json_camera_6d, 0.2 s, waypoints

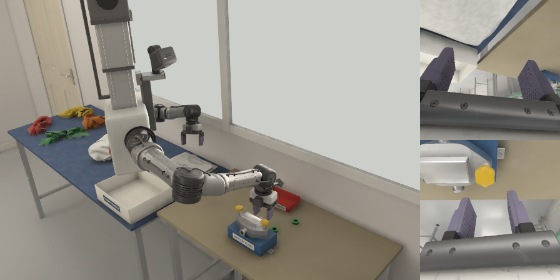R 212 289 1581, 6 89 45, 80 22 -55, 47. L -96 16 2184, 0 99 12, 91 5 -42, 94. Base. Camera 1173, -6 -89 -45
{"right": {"position": [0.212, 0.289, 1.581], "rotation": [0.594, -0.391, 0.703, 0.803, 0.223, -0.553], "gripper": 0.047}, "left": {"position": [-0.096, 0.016, 2.184], "rotation": [0.418, -0.106, 0.902, 0.908, 0.046, -0.415], "gripper": 0.094}, "base": [0.000, 0.000, 0.000]}

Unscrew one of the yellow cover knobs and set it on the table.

{"right": {"position": [0.212, 0.289, 1.581], "rotation": [0.591, -0.393, 0.704, 0.804, 0.222, -0.551], "gripper": 0.043}, "left": {"position": [-0.096, 0.016, 2.184], "rotation": [0.418, -0.106, 0.902, 0.908, 0.047, -0.415], "gripper": 0.094}, "base": [0.000, 0.000, 0.000]}
